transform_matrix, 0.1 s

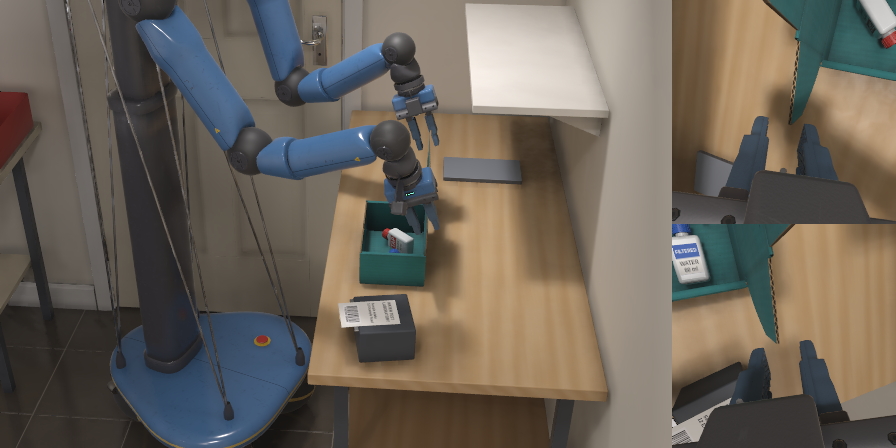R 659 -170 207, 25 29 -92, 88 32 34, 28. L 542 161 206, 38 -7 -92, -88 -32 -34, 28. Base. Camera 1170 -1711 1241, -35 77 -54, 91 42 0
right matrix: -0.392 0.885 0.252 0.659 0.902 0.316 0.292 -0.170 0.179 0.342 -0.923 0.207; gripper: 0.028
left matrix: 0.271 -0.885 0.379 0.542 -0.945 -0.318 -0.068 0.161 0.181 -0.340 -0.923 0.206; gripper: 0.028
base: 0.000 0.000 0.000

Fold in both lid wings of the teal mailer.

right matrix: -0.391 0.885 0.251 0.652 0.903 0.316 0.292 -0.152 0.179 0.341 -0.923 0.194
left matrix: 0.271 -0.884 0.380 0.550 -0.945 -0.319 -0.068 0.143 0.181 -0.341 -0.922 0.194
